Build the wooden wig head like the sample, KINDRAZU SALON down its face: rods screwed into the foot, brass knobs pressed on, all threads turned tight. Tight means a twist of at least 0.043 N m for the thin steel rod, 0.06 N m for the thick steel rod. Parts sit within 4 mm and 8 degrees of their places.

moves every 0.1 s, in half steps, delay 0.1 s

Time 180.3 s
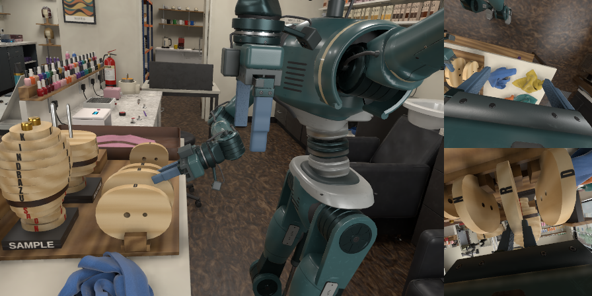C519 R459592438410542487514500401017e503573520 L510535362499600499513499401110e576481327

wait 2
R500488500
R501474498
R501446498
R500422500e478482489
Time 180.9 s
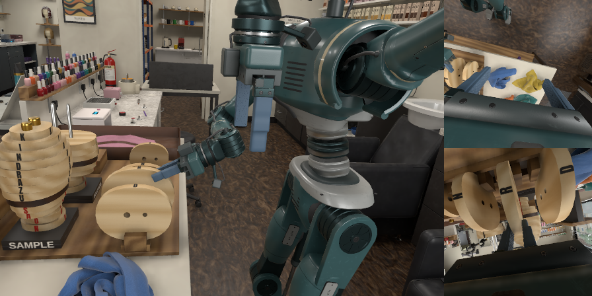C519 R460588438410543487514500401017e502572519 L510535362499600499513499401110e576481327

R500398500e467474483
R498388499e464470475
R494390500506500502500e463466469
R489400504510500503500e463460469
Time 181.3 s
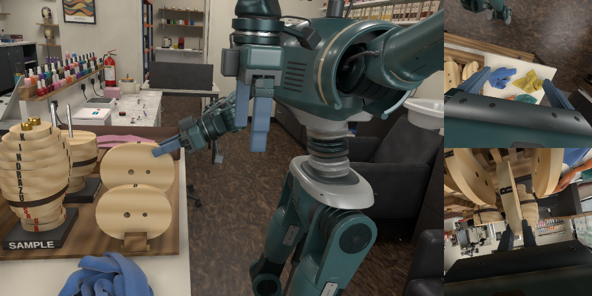C519 R459567438410543487514500401017e495566515 L510535362499600499513499401110e576481327

R475422508525500505500
R461444512537500505500
R447464516550500509500
R439478519558500509500
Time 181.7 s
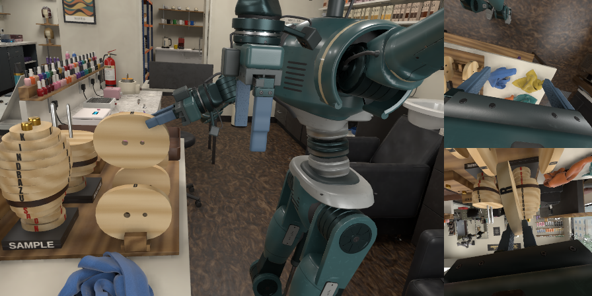C519 R453552440409542496514522403017e487556510 L510535362499600499513499401110e576481327

R435484524562500510500
R434482523563500509500e467438501
R435482521563500509500e470438498
R436482519563500509500
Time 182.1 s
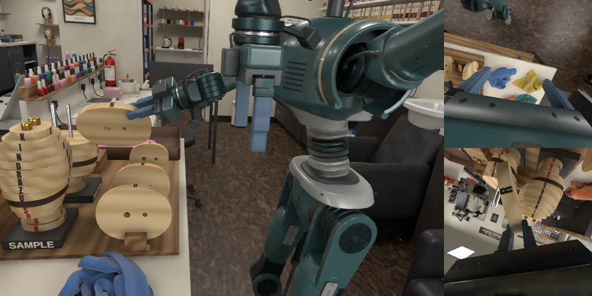C519 R439549444407533514511563423017e480544510 L510535362499600499513499401110e576481327

R436482519564500507500
R436480519563500509500
R435482521559500508500
R434488525553500508500
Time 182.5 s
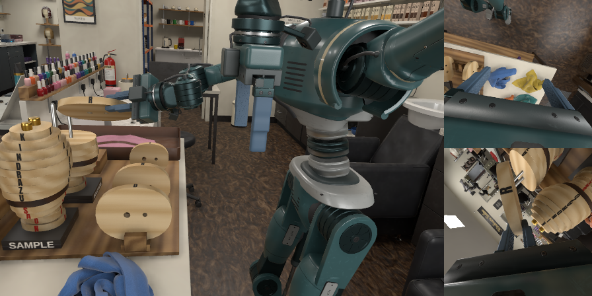C519 R424545449405515527505593463017e477534510 L510535362499600499513499401110e576481327

R430496530545500506500e492468512
R428506536533500504500e494476516
R425512542524500502500
R426518544519500503500
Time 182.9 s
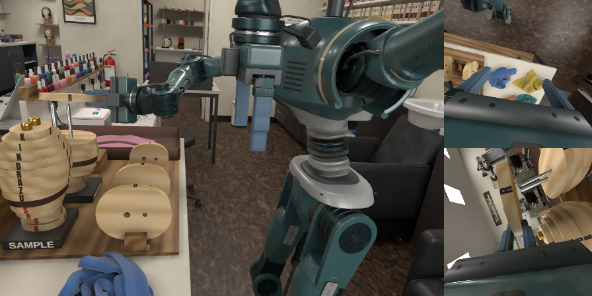C519 R411546455405505529502599487017e476530513 L510535362499600499513499401110e576481327

R433518542516500503500
R443516536513500503500
R461512525509500502500
R476506513506500502500
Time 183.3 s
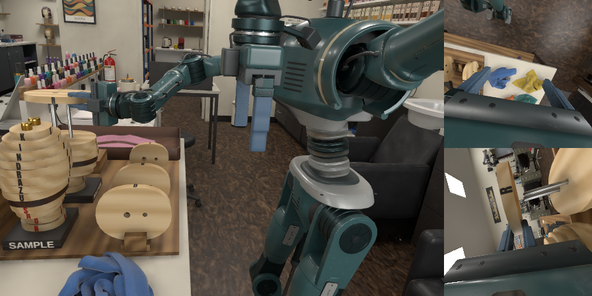C519 R397549463404501530500600498017e476530515 L510535362499600499513499401110e576481327

R489502507
hold
hold
hold
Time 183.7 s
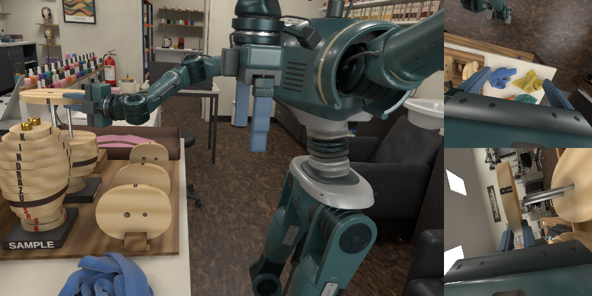C519 R395550464404500530500600500017e476530515 L510535362499600499513499401110e576481327

R500502500502500501500
R502506501
R502508501
R502508501
R500508500
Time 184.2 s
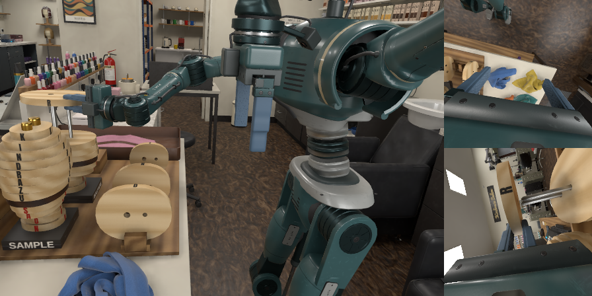C519 R395551464404500530500600500017e476531515 L510535362499600499513499401110e576481327

R501510498
R500510500
R500510500
R500508500
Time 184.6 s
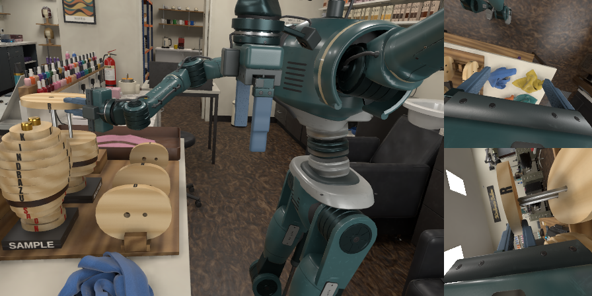C519 R395553464404500530500600500017e476532514 L510535362499600499513499401110e576481327

R501510498
hold
R500504500
hold
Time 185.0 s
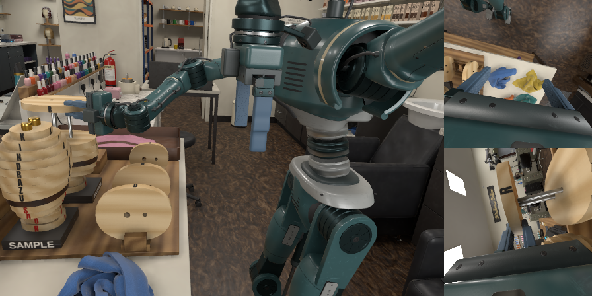C519 R395555464405500530500600500017e476533514 L510535362499600499513499401110e576481327

hold
hold
R500506500e498496493
R500518500500500500510
R501536498500500500508
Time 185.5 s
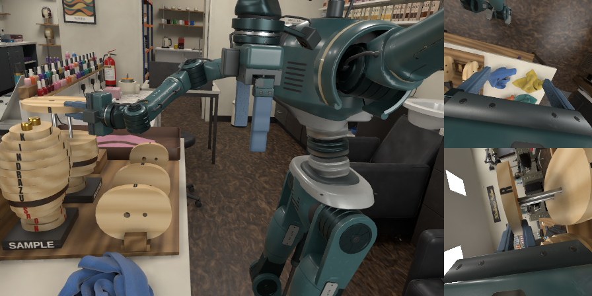C519 R395556464404500530500600500017e476533513 L510535362499600499513499401110e576481327

R503552500
R500562500501500498500
R503562500500500497500
R510552498496500489500
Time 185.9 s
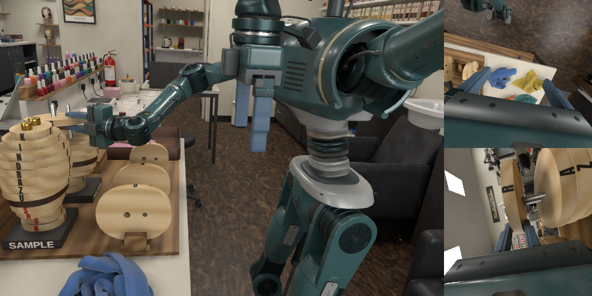C519 R395567464405501530501600500025e478539510 L510535362499600499513499401110e576481327

R515534494494500482500
R515516494492500478500
R518504494493500481500
R521498494496500489500
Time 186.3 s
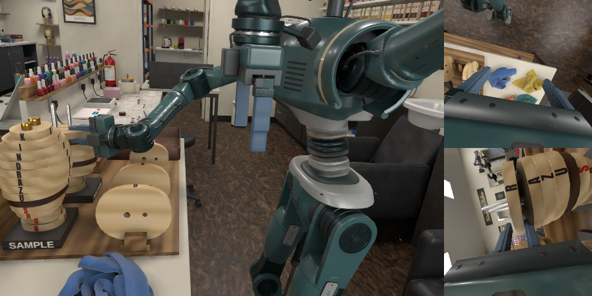C519 R398574463405514529513599496025e479540512 L510535362499600499513499401110e576481327

R526500491
R526500491e499496502
R522498492
hold
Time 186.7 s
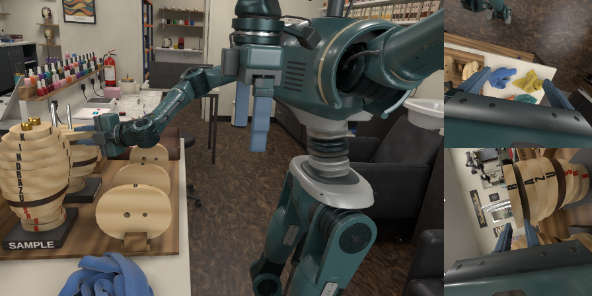C519 R403573462406517529516599495025e478539513 L510535362499600499513499401110e576481327

R503502500
hold
hold
R516496493498500499500
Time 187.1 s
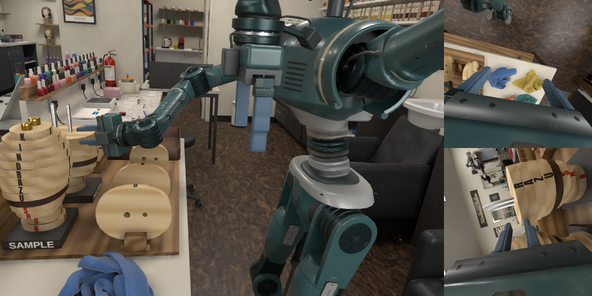C519 R403573462406517529516599495025e478540513 L510535362499600499513499401110e576481327

R537494484494500498500
R563492472484500500500
R582494462472502502500
R592500450456502502500
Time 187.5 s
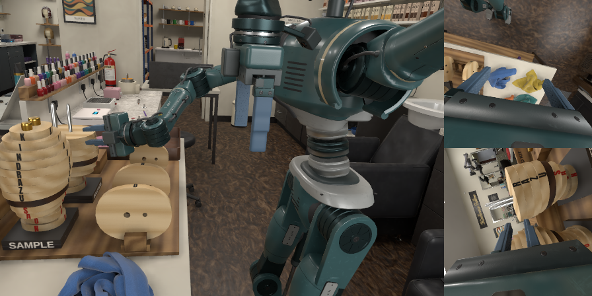C519 R413572458406520528517598487025e479542513 L510535362499600499513499401110e576481327

R595508444445502500500e516536485
R594512441440502499500e520540480
R594514438438504500500e523546475
R596514437435504500500
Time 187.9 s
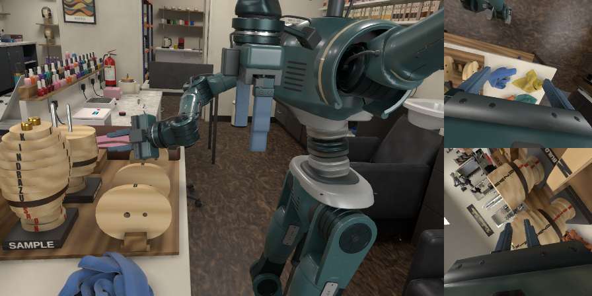C519 R433574446407530519517585450025e484550510 L510535362499600499513499401110e576481327

R596512437436502501500
R598510437436502501500
R597512438436502501500e543550465
R591512438436502501500e544548467
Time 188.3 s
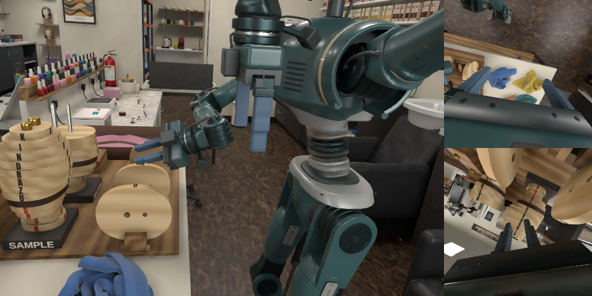C519 R454576433407536505516552416025e492562503 L510535362499600499513499401110e576481327

R584516440438502500500e547546469
R568520450445502500500e545542478
R548522462455502501500e537532487
R527522478467502501500
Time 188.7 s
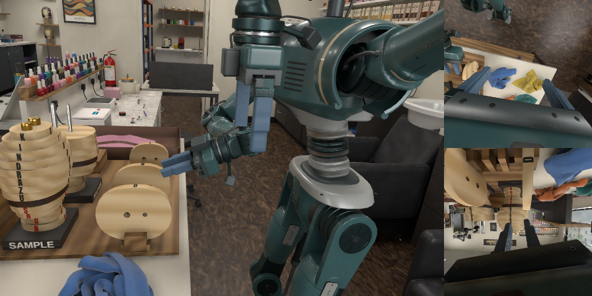C519 R470579422407536491514513402025e501571498 L510535362499600499513499401110e576481327

R509516489480500502500
R500510497492500501500
hold
hold
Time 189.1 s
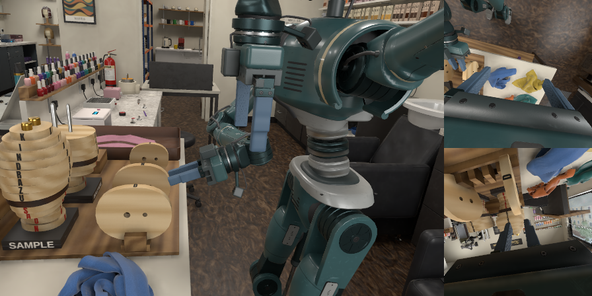C519 R472582419407534487514500401025e503572499 L510535362499600499513499401110e576481327

hold
R500512500
R497526500
R490540499
R479544498
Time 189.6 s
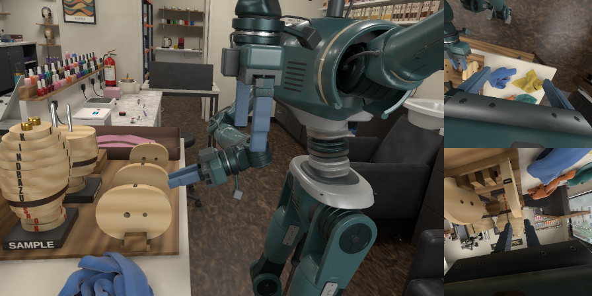C519 R472586419407534487514500401025e504573499 L510535362499600499513499401110e576481327

R464536496e493496505
R457526495
R464514496
R476510498
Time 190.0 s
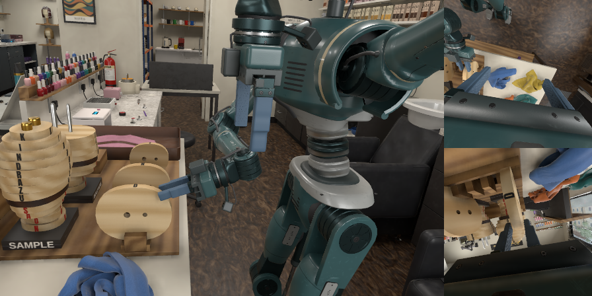C519 R465593418407534487513500401025e503573500 L510535362499600499513499401110e576481327

R488504498
hold
hold
R500500500500500500474
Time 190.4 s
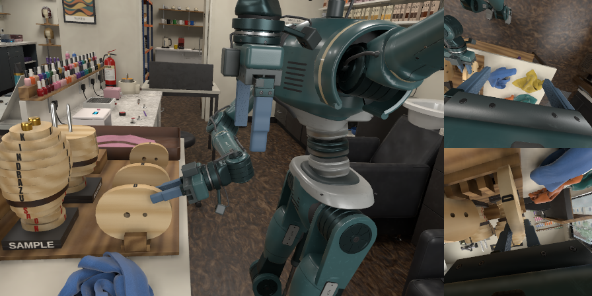C519 R463593418407534487514500401025e503572500 L510535362499600499513499401110e576481327

hold
hold
hold
hold
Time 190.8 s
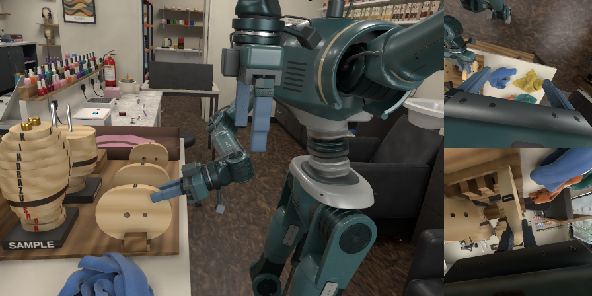C519 R463593418407534487514500401017e503572500 L510535362499600499513499401110e576481327

hold
R500488500
R500474500
R500448500
R499428502e477480496
R493412505506500502500e470470493
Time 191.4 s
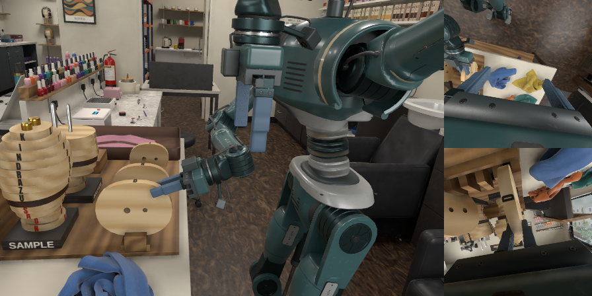C519 R463587418407535487514500401017e500570499 L510535362499600499513499401110e576481327

R487408512516500503500e467464493
R478418526530500505500e463460497
R469432537542500506500e459456505
R458446546553500508500e458452512
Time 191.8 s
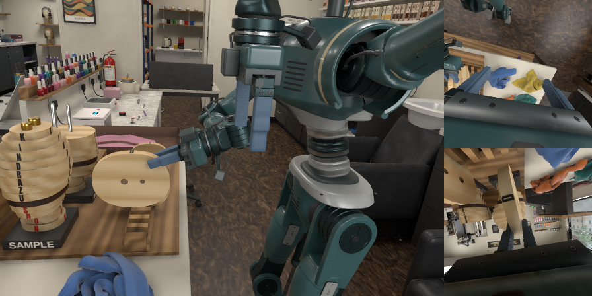C519 R459569422407535493514516402017e493562499 L510535362499600499513499401110e576481327

R453452552559500511500e456446518
R449456554562500510500
R446456554562500508500
R436454554562500508500
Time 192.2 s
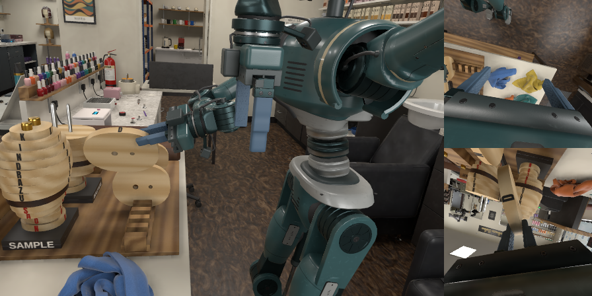C519 R448558434404528508511560421017e484551503 L510535362499600499513499401110e576481327

R428454554563500509500
R417454555563500509500e468430538
R409454554560500509500e472428539
R408460553556500508500
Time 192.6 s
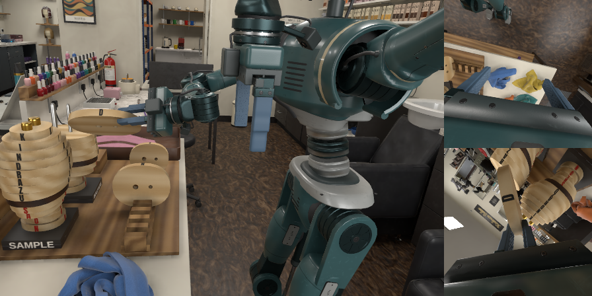C519 R433550444403517517507587451017e478537511 L510535362499600499513499401110e576481327

R413470550552500507500
R417484548542500506500
R419496546533500504500
R423508545526500504500e499484523
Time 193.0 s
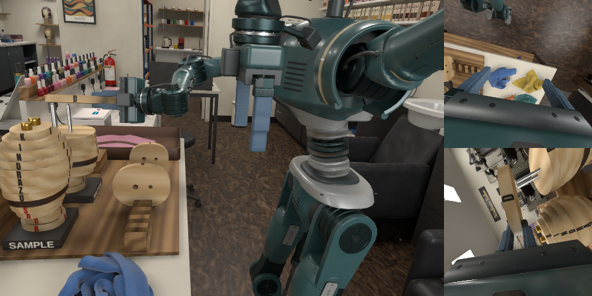C519 R414545454402506520503598483017e476530518 L510535362499600499513499401110e576481327

R427516543520500504500e500488518
R434518538515500504500
R444516532512500502500
R463512521509500502500
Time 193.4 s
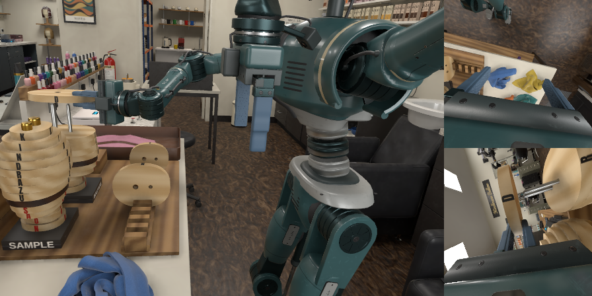C519 R399548463402501521500600496017e476528520 L510535362499600499513499401110e576481327

R478508513506500502500
R490502505
hold
hold
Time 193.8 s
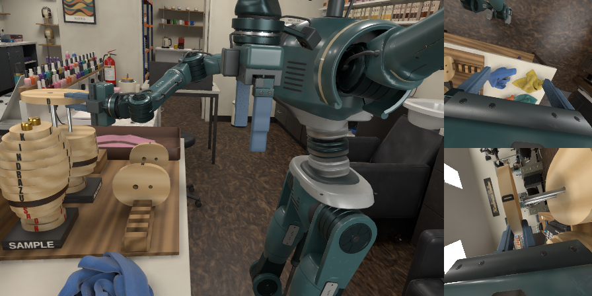C519 R395550465402500521500600500017e476528521 L510535362499600499513499401110e576481327

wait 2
R500500500
R502502501
R503506503
R502508504
R500510503
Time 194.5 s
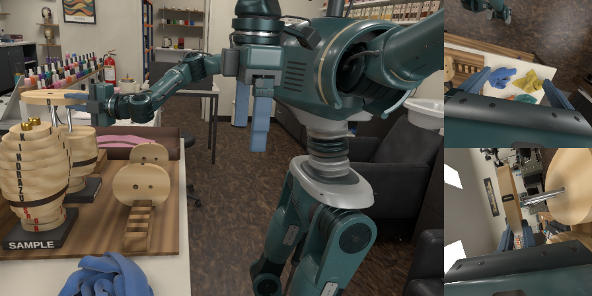C519 R395551466402500521500600500017e476529521 L510535362499600499513499401110e576481327

R502510501
R503510500
R500510500
R500510500
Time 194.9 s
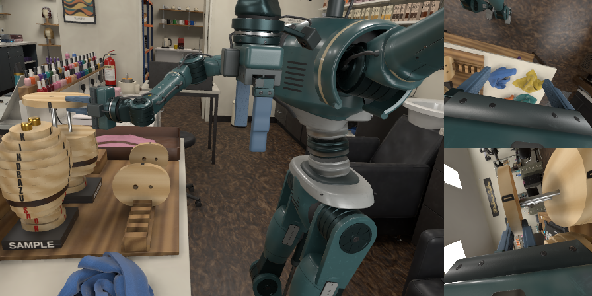C519 R395553466402500521500600500017e476530521 L510535362499600499513499401110e576481327

R500510500
R501508498
R500504500
hold
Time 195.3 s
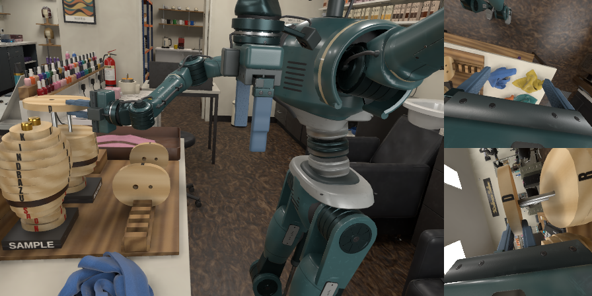C519 R395555466402500521500600500017e477531520 L510535362499600499513499401110e576481327

hold
R500508500
R500520500500500500510
R501534498501500498508
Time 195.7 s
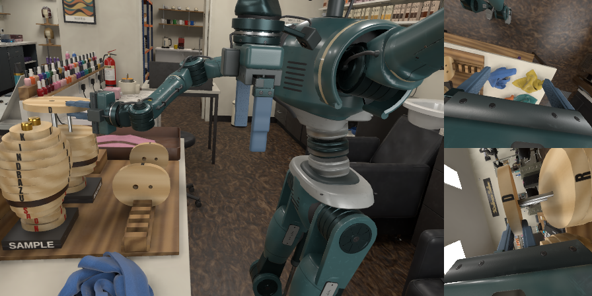C519 R395557466402500521500600500019e477532520 L510535362499600499513499401110e576481327

R501544498e503518487
R503550500e503518487
R503546500500500497500
R508532499498500490500
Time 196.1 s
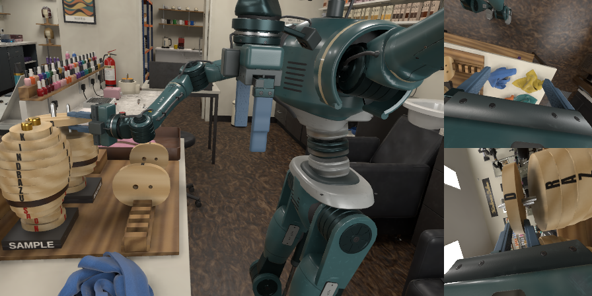C519 R395567466402501521501600500025e478536518 L510535362499600499513499401110e576481327

R514518496494500482500
R517506496495500478500
R517502496496500481500
R522500495498500487500
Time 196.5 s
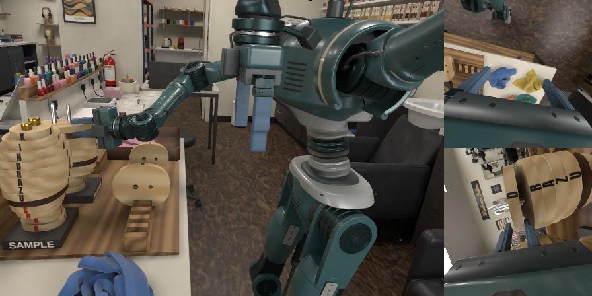C519 R399569465404516521516599497025e478536520 L510535362499600499513499401110e576481327

R528500495
R526498494
R522498495
R513500498
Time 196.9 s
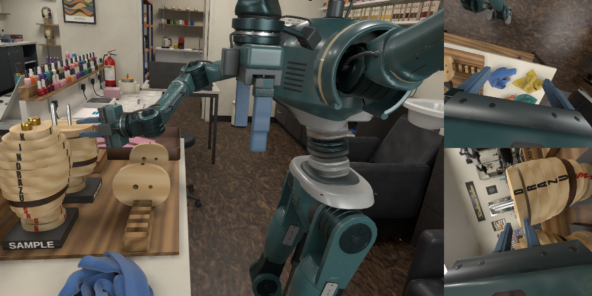C519 R404569464404517521517598497025e478536521 L510535362499600499513499401110e576481327

hold
hold
hold
R518498497497500500500
R541494492493500499500
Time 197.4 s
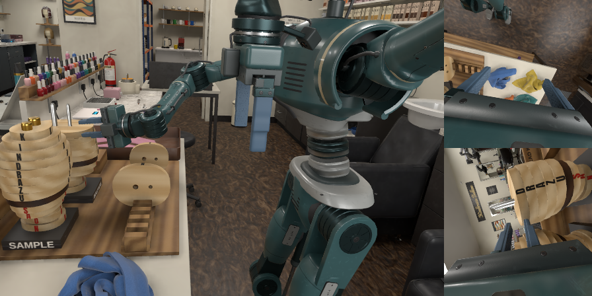C519 R404569464404517521517598497025e478536521 L510535362499600499513499401110e576481327

R566496490482502500500e504504514
R583502489467504498500
R591514491452504498500
R590522495442506498500
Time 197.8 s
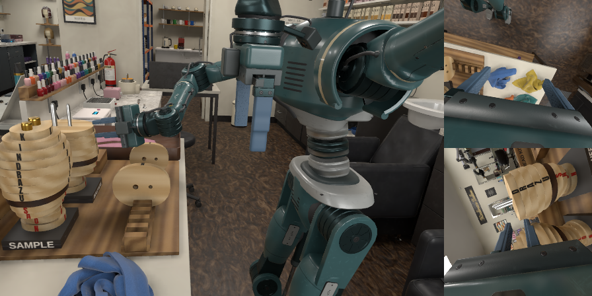C519 R419569462404522519518596479025e480540525 L510535362499600499513499401110e576481327

R592526497434506497500
R590526495433506498500e531548529
R593528495430506499500e535548527
R592526494432506497500
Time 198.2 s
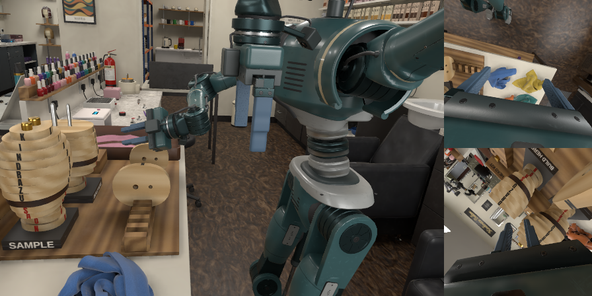C519 R439574461405531509518575437025e487550532 L510535362499600499513499401110e576481327

R590526495433506498500
R590526495433506498500
R585532496436506498500e552550523
R576538494440506496500e550544521
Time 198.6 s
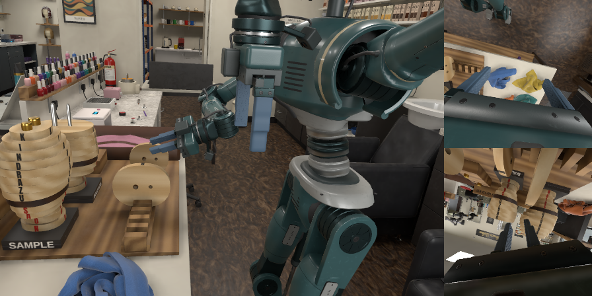C519 R458579460406535497517536408025e497562537 L510535362499600499513499401110e576481327

R556544495452504498500e544536519
R539548497462502499500e538526517
R521542500476502501500
R508530499487502500500
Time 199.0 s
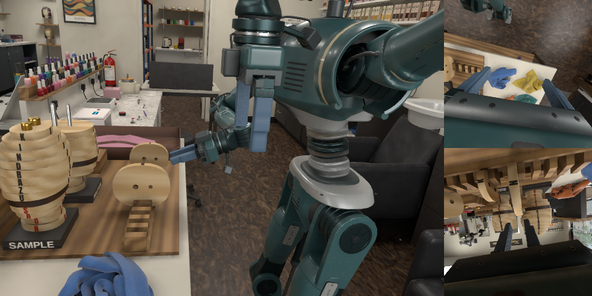C519 R469589459407534488514503401025e505568540 L510535362499600499513499401110e576481327

R500518500496500499500
R500506500
hold
hold
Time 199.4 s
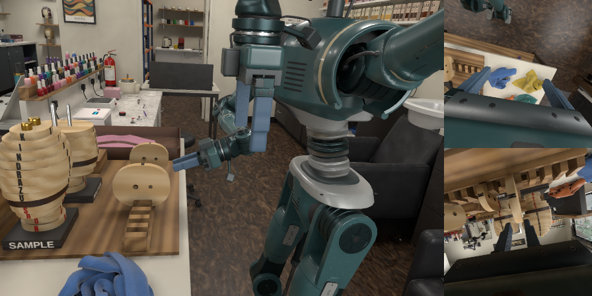C519 R469591459407534487514500401025e506568541 L510535362499600499513499401110e576481327

R498512499
R496526499
R488538498
R480544499
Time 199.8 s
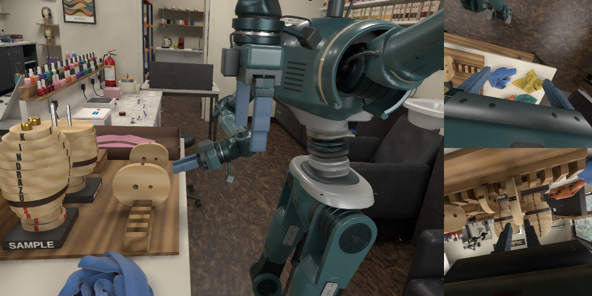C519 R469595459407534487514500401025e507569541 L510535362499600499513499401110e576481327

R466538497e492498494
R457526495e486492491
R463514495
R477508496
